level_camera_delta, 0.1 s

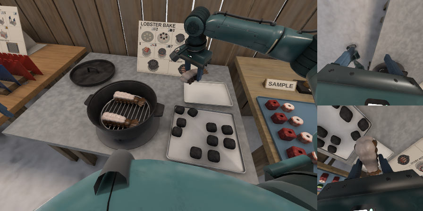R 146 333 463, 17 98 13, -65 1 76, 48. L -470 319 197, 0 100 1, 20 -1 98, 88. Base. Camera 526, 0 75 66, 100 0 0

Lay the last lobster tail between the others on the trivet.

R450498484500517500496 L500500500 B500500500
